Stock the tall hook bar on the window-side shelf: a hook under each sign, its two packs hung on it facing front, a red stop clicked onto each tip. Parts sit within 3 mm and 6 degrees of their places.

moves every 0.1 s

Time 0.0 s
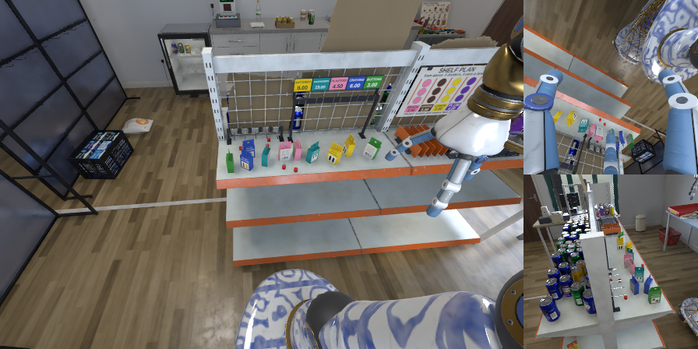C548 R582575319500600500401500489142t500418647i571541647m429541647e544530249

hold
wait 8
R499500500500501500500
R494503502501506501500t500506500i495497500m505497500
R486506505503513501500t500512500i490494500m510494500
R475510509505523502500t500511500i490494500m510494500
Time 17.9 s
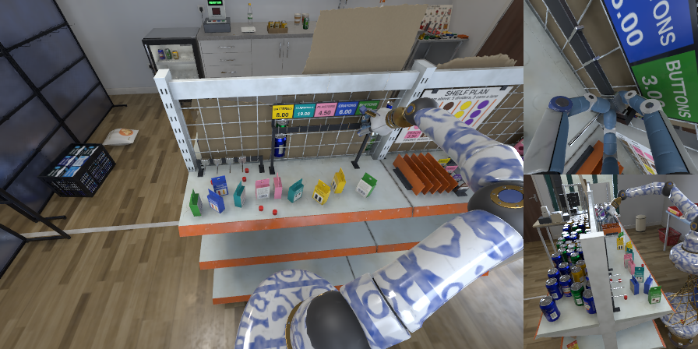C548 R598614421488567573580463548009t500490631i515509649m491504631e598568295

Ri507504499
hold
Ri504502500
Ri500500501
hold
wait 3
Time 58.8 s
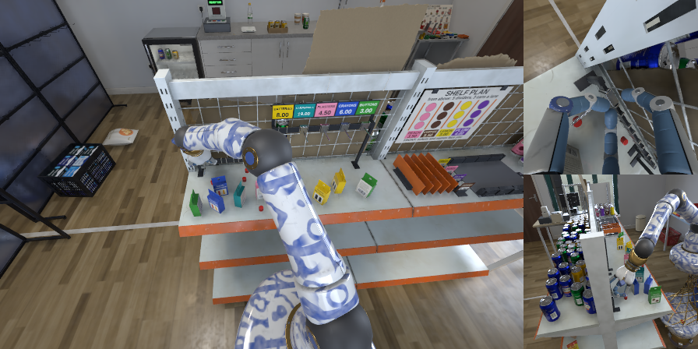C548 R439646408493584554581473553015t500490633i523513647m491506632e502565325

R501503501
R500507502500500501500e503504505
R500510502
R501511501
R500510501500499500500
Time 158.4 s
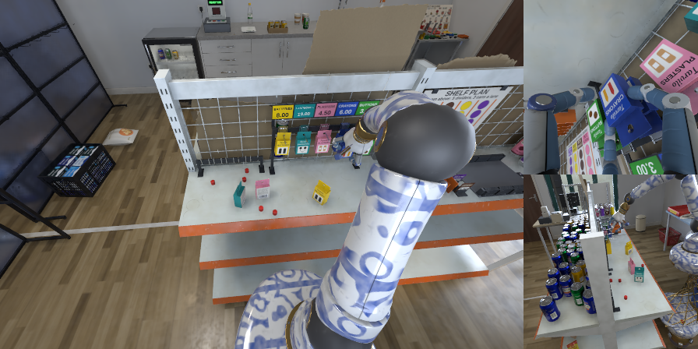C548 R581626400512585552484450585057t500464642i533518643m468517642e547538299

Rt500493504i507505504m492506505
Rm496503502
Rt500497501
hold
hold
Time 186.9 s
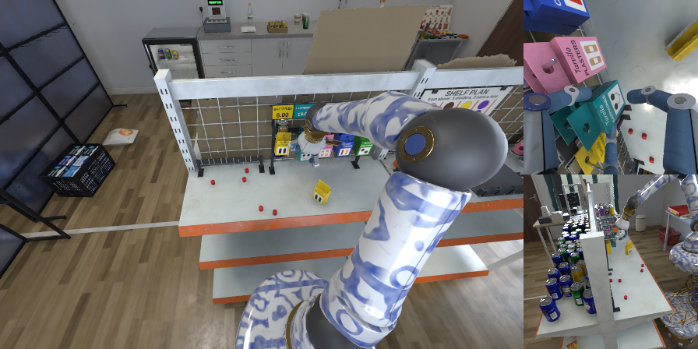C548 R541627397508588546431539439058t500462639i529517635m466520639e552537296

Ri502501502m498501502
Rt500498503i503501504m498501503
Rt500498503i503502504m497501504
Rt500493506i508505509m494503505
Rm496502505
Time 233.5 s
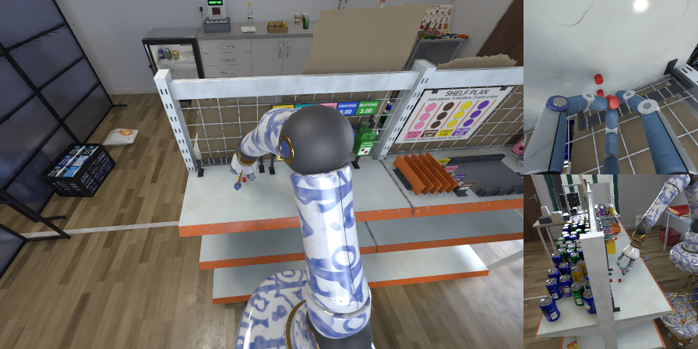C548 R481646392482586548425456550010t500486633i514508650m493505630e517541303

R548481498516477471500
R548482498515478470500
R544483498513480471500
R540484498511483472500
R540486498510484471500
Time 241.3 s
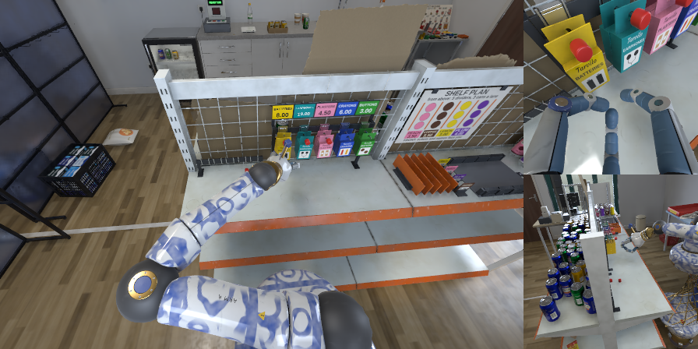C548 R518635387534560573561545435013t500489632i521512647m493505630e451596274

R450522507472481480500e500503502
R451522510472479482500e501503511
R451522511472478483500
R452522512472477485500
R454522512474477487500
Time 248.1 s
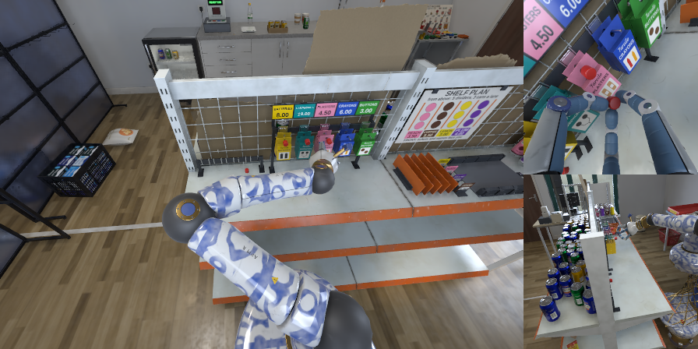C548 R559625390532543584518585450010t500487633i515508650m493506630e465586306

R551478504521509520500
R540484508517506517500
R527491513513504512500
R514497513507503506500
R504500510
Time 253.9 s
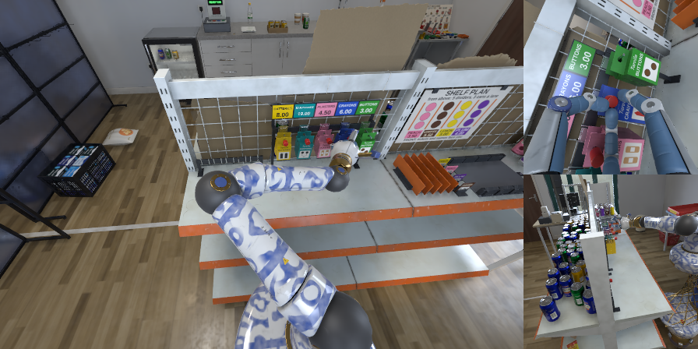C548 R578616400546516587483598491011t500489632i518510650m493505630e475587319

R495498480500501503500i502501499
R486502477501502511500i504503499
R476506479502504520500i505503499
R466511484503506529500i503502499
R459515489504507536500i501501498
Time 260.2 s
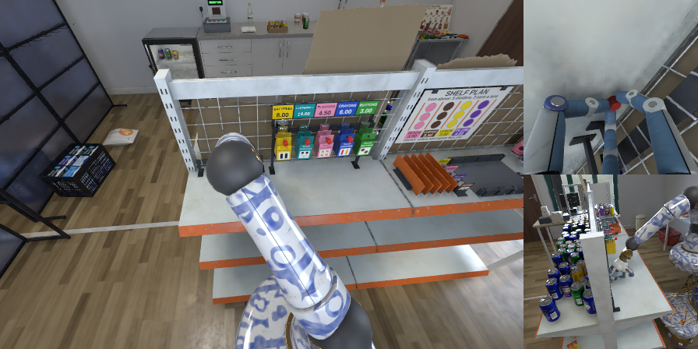C548 R483665408496587549491451587016t500489632i516509647m484509647e487562312

Ri499499499m503499500
Ri498499498m504499499
Rm504499498
Ri497499498m504499498
Ri496500499m504500498
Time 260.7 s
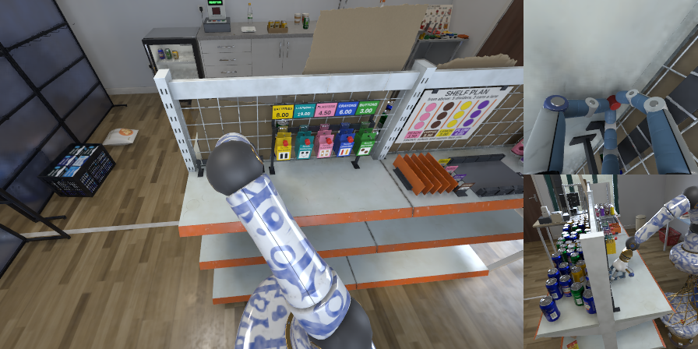C548 R483665408496587549491451587014t500489632i516508646m486508646e487562312

Ri495500499
hold
hold
R501500496
R501500491
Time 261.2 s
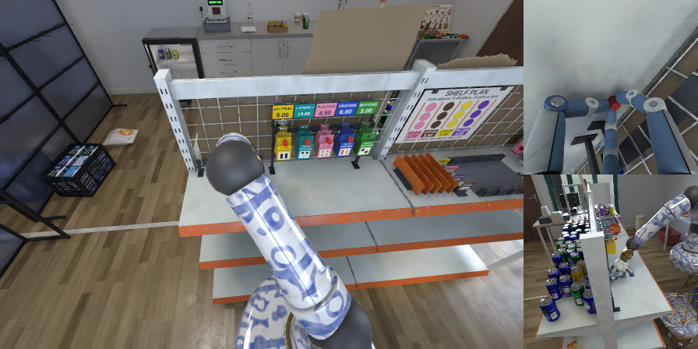C548 R483665407496587549491451587014t500489632i515509646m485509646e488561312

R501499486
R502500484
R502500486
R502500490
R501500495
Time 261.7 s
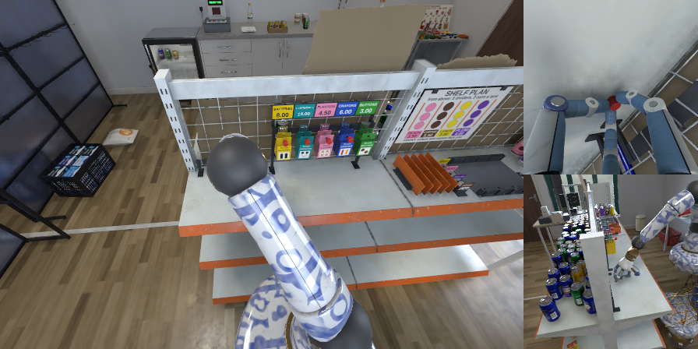C548 R484665400495587549491451587014t500489632i515509646m485509646e489557308

hold
hold
Ri506504500m493504500
Ri506503499m494503499
Ri506503499m494503499
Ri504502500m496503500
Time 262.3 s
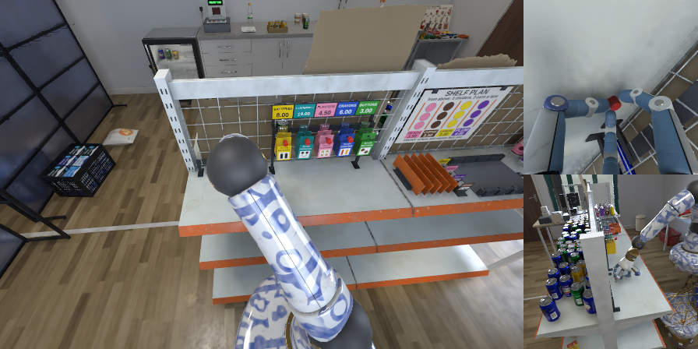C548 R484665400496587549491451587023t500489632i521512646m479512645e489557308

Ri501501501m498501501
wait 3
Rm501500500
hold
hold
R500497499
R500493499
R500490499
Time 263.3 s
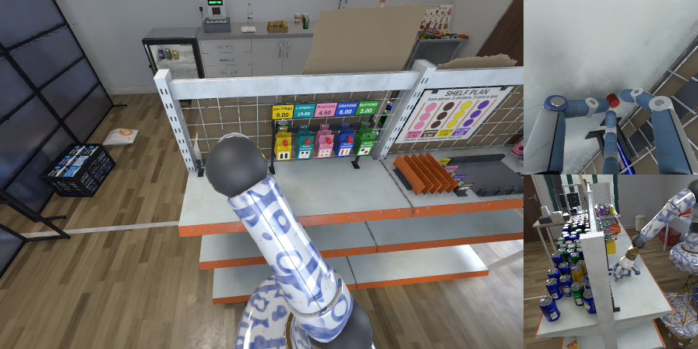C548 R484663400495587549491451587024t500489632i521513647m479513646e489556307

R500488499
R500489499
R500492499
R500496500
hold
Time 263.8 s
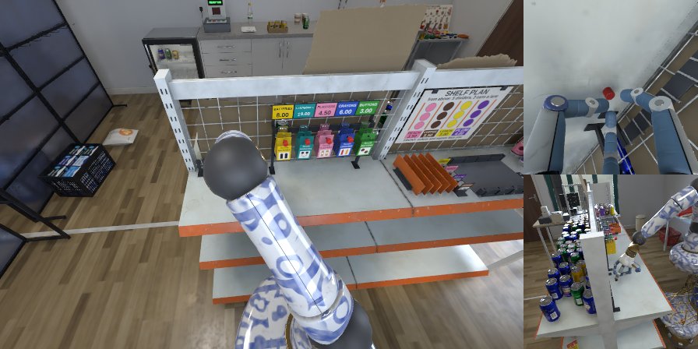C548 R484659399495587549491451587024t500489632i521513647m479513646e489554305

hold
hold
R500499500500505502500t500479506i512507494m488507494
R500498500500510505500t500481501i507504487m493504487
R499496500500518508500t500488498i505502487m495502487
R499495499500526511500i497498492m503498492
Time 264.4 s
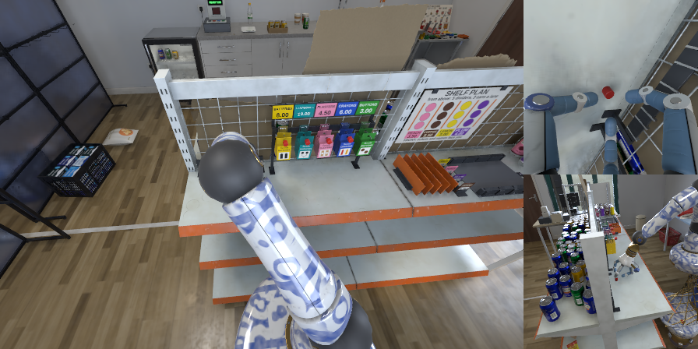C548 R484658400497587549509451587045t500471634i527516635m473516635e486555303

R499494499500531513500t500501499i493496498m508495498e476512487
R500494500500533514500t500501500i490495500m510494500e475515487
R499494500501533515500t500504500i489494500m511494500e478515488
R499494500501533514500t500506499i489494499m510494499
R500494500502533514500t500509500i495497499m505497499
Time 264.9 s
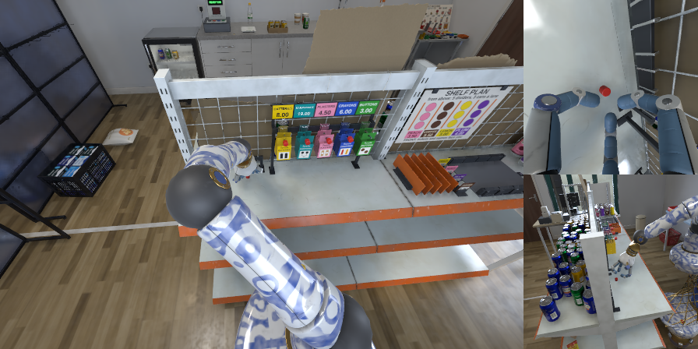C548 R484654399504587549569462562023t500476633i515509633m485508633e474562297

R499496501502531513500t500511500i496497499m504498499
R500502504502524510500t500504500i499499499m501500499
R499508506501516507500t500500498i493496497m507496497
R500509506501508503500t500501500i499499500m501499500
R500508505t500502499i498499499m501499499
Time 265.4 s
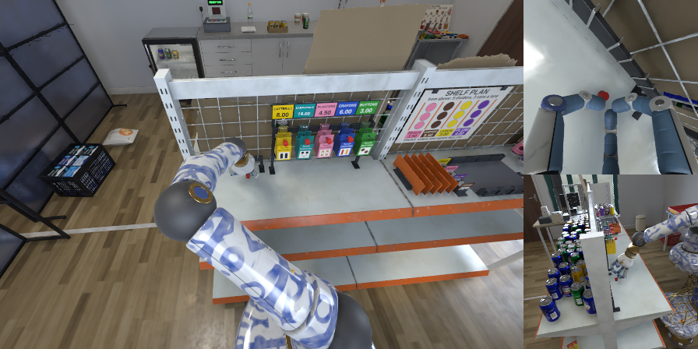C548 R484656402509587549592474529008t500483632i509505631m491505631e468570296

R499505503500500500500t500508497i493496495m506496495
Rt500503500i502501501m499501501
Rt500502499i498499499m503498499
Rt500499502i504503503m496503503
hold
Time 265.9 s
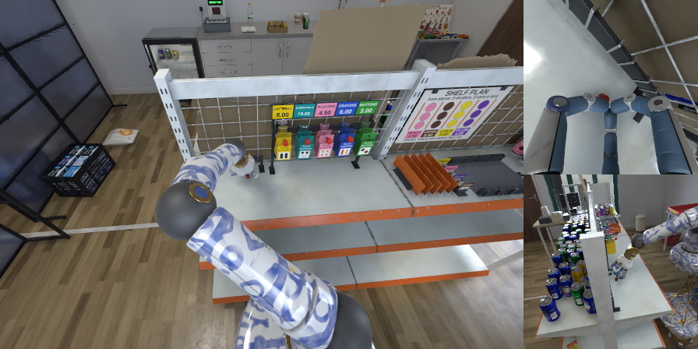C548 R483658402509587549592474528003t500488631i508504631m492504630e468571297

hold
Rt500500501
Rm500500501
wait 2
Ri501500503
hold
Ri501501504
Ri502501504
Ri502502504
Ri503502504
Ri503502504
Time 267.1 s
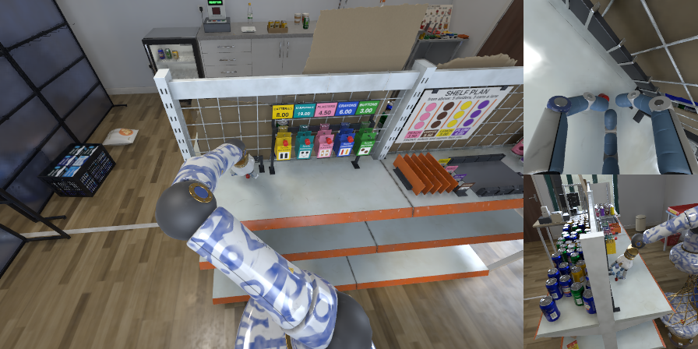C548 R483658402509587549592474529011t500488633i515509640m489506633e468571297

Ri503502504
Ri503502503
Ri504502503
Ri504502503
hold
hold
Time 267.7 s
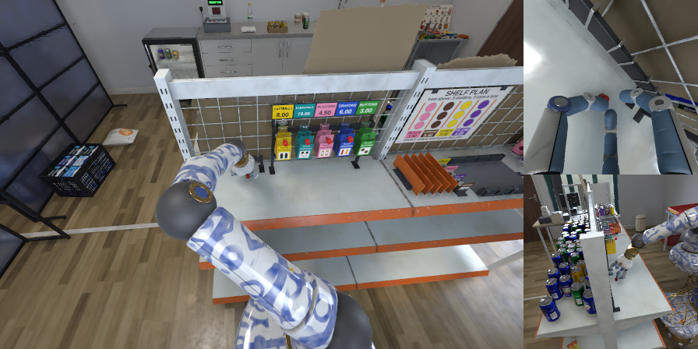C548 R483658402509587549592474529016t500488633i521512646m489506633e468571297

R501504499
R501509498500500501500
R502514498501500501500
R502516497
R501514498
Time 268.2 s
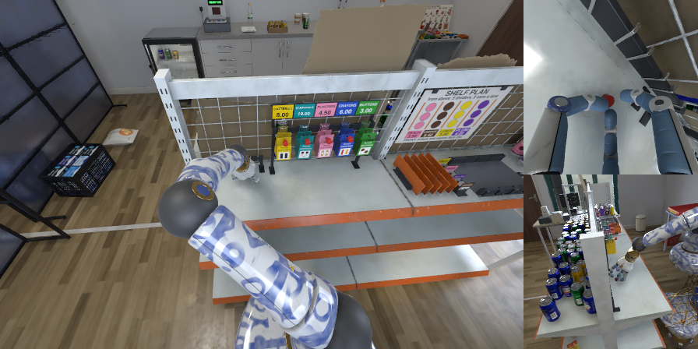C548 R484663401508586549593475528016t500488633i521512646m489506633e468572299

R500511500
R500507501
R501503501
hold
hold
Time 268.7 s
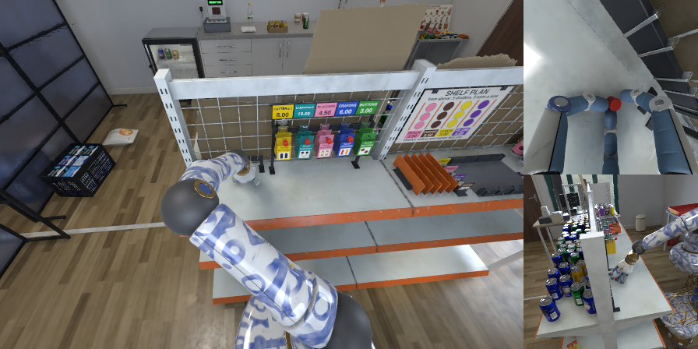C548 R484667402508586550593475528016t500488633i521512646m489506633e468573300

R500500500
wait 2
Ri494497501
hold
Ri494497501
Ri494496500
Ri494496500
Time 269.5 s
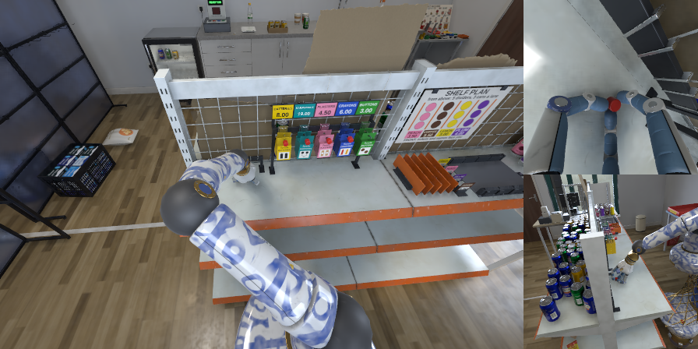C548 R484667402508586550593475528012t500488633i516509648m489506633e468573300

Ri495496500
Ri494495500
Ri493494499
Ri493495498
hold
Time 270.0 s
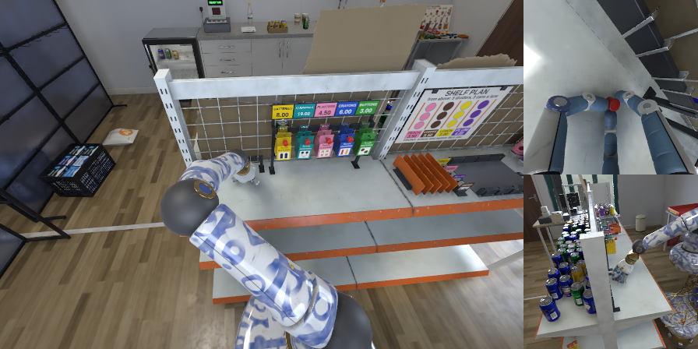C548 R484666402508586550593475528011t500487633i514508650m489506633e468573300

Ri494495497
hold
hold
R500499500
R500494500
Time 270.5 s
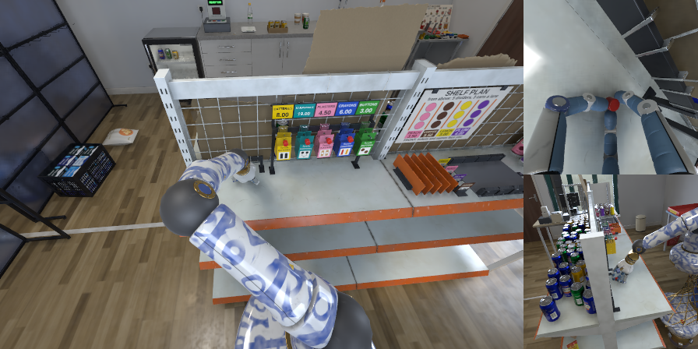C548 R484666402508586550593475528011t500487633i513507650m489506633e469572300

R502487499500501501500e500495495
R507481496501503502500e501490491
R519479490504509505500i494496498e506481487
R532480484508515508500
R543480479510520510500
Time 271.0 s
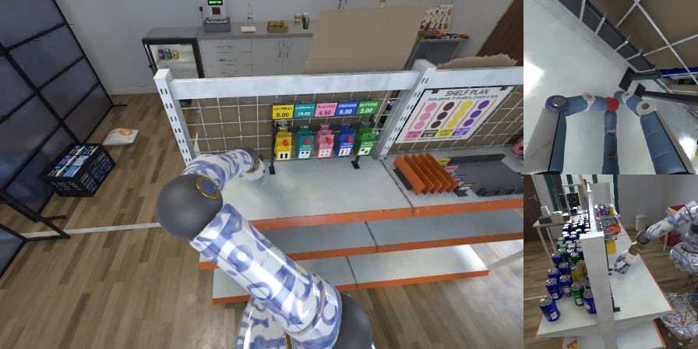C548 R495655397509582556598482510010t500487633i512507650m489506633e472564294

R549482476511523511500i494495498
R546485480510522511500e540460494
R542488485509519510500e513484491
R541488489509518510500e484509488
R544484494512520513500
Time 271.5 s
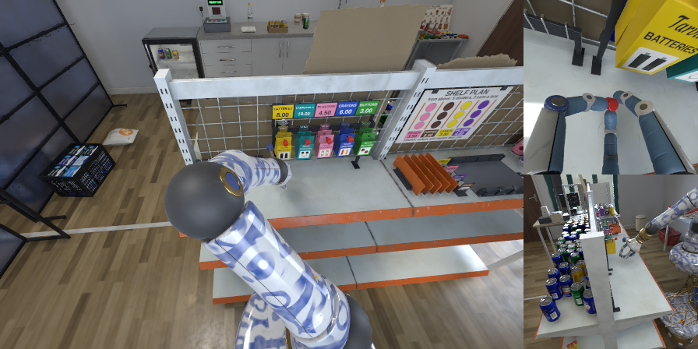C548 R519646388516573566595506471010t500487633i512506651m489506633e482551288

R553480500515523517500
R557478504517524518500
R556479504517523518500
R556479503518521519500
R556479504518520521500
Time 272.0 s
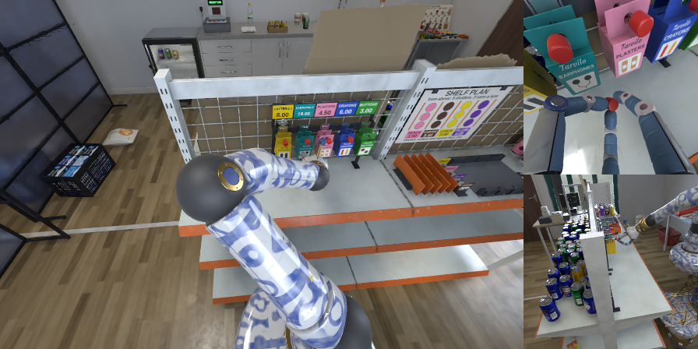C548 R550634390523557579566551444010t500487633i512506651m489506633e481555296

R556479504518519522500
R557479503519518522500
R556479503519517522500
R556479503519515523500
R556480503520513523500
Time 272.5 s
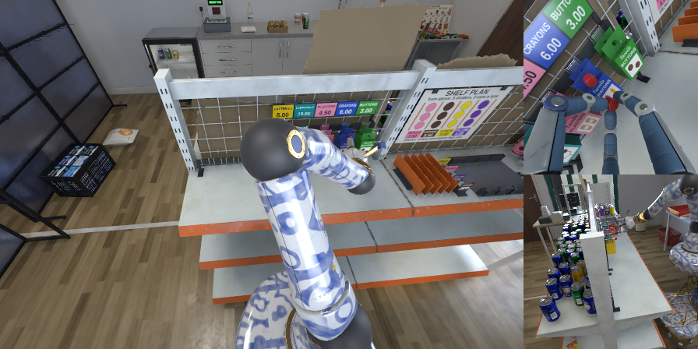C548 R582622392529538588517588456010t500487633i512506651m489506633e503549309

R552481505519512522500
R541486509515510518500
R528492512511507512500e519507515
R513498513506503506500e507508513
R502502511502501502500e501506508
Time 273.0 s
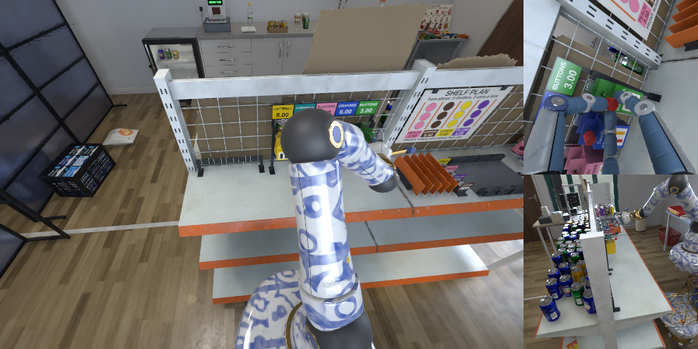C548 R598617398532527591489596476010t500487633i512506651m489506633e518549317

Re499503504
hold
R500500500
hold
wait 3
R502499503496506501500
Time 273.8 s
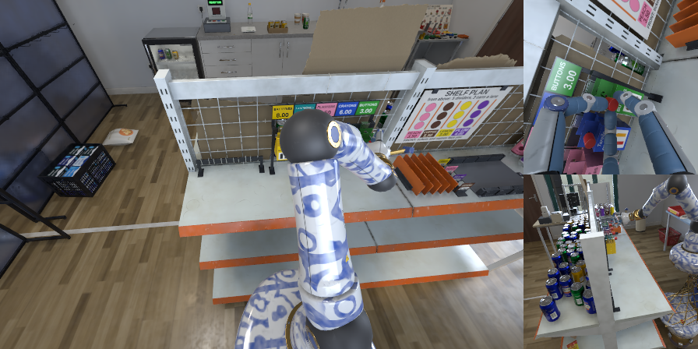C548 R598618399534527590488596475010t500487633i512506651m489506633e518550318

R504498506493511501500
R502497507494509500500
R501498506497505500500
hold
hold
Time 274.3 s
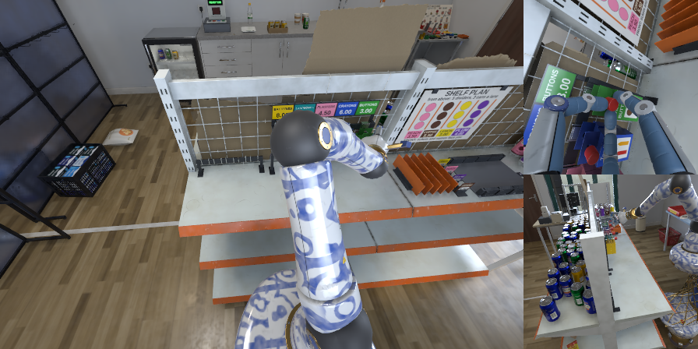C548 R600617401543534584485594470010t500487633i512506651m489506633e514550316

hold
R500500500
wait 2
R500500501
R500500502500501500500
R500500504
R500500504
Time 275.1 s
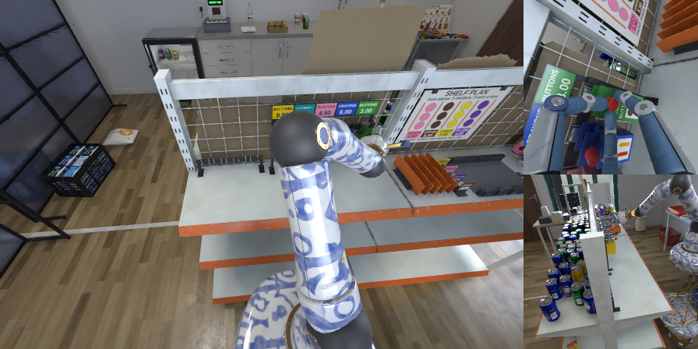C548 R599617402544534583484594470010t500487633i512506651m489506633e514550316

hold
hold
hold
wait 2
R500499502499500500500
R500499504
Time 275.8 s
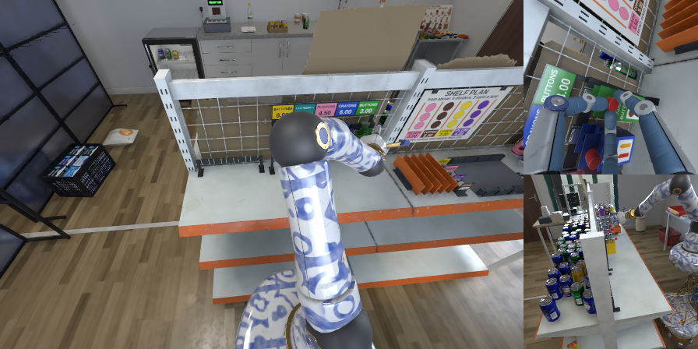C548 R599617403544534583484594470010t500487633i512506651m489506633e514550316

R499499505499499500500
R499500505
R500500503
R500500503
R500500501
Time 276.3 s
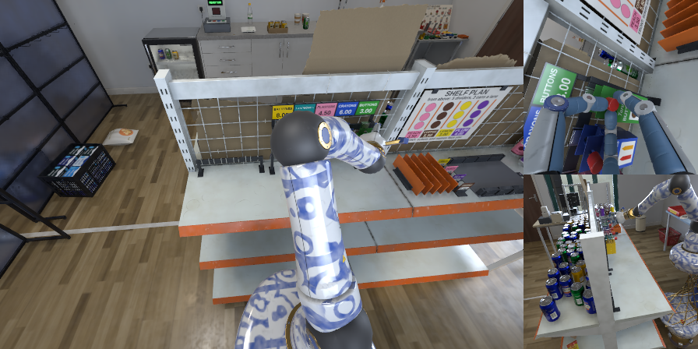C548 R599617405543535583485594469010t500487633i512506651m489507633e514550317

R500500498
R500500497
R500500496
hold
hold
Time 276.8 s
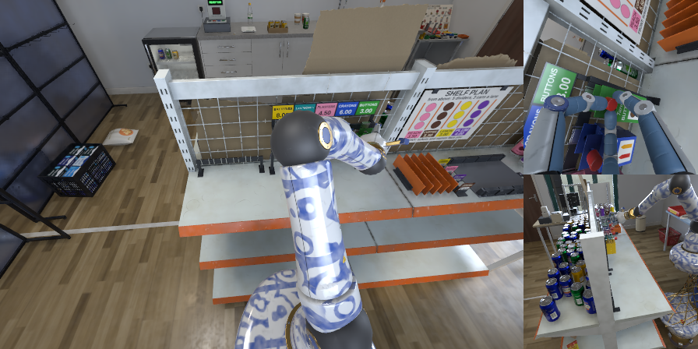C548 R599617404543535583485594469010t500486634i512505651m489506633e514550316

hold
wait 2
Ri506504500
hold
hold
Ri506504500
